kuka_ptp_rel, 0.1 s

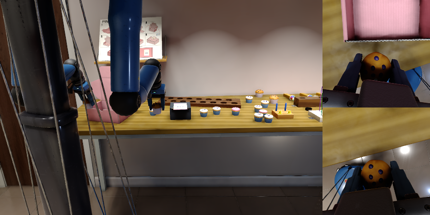R joints -6 -21 129 2 -88 -7, 371 -176 133, 33 8 -94, 22 -98 0, 51. L joints 7 -22 130 6 -88 -17, 366 228 133, 34 -7 -94, -19 -98 0, 51. Torso joints 789. Base. Camera -653 -597 493, 89 35 -31, 35 -94 -4

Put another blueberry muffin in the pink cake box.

R: PTP_REL {A1 -0.33, A2 -0.01, A3 0.07, A4 -0.18, A5 -0.03, A6 0.30}
R: GRIP(50.4)
L: PTP_REL {A1 0.34, A2 -0.03, A3 -0.02, A4 0.18, A5 0.02, A6 -0.31}
L: GRIP(50.2)
SET_base({forward -0.4, left 1.7, turn_left 0.00})
